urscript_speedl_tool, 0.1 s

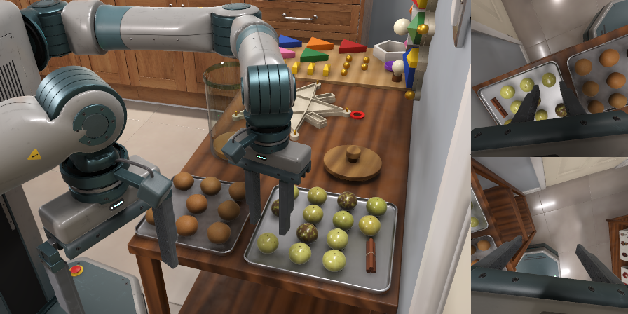R -160 470 401, 0 100 0, -67 0 -74, 128. L 33 567 625, 0 100 0, -85 0 53, 47. Base. Camera 636, -3 56 83, 100 5 0

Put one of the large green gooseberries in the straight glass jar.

speedl(in_tool([0.000, 0.000, 0.000, 0.00, 0.00, 0.00]), a=5) # right
rq_move(0) # right
speedl(in_tool([0.006, -0.007, 0.086, 0.00, 0.00, 0.00]), a=5) # left
rq_move(160) # left
set_base([0.000, 0.000, 0.00])
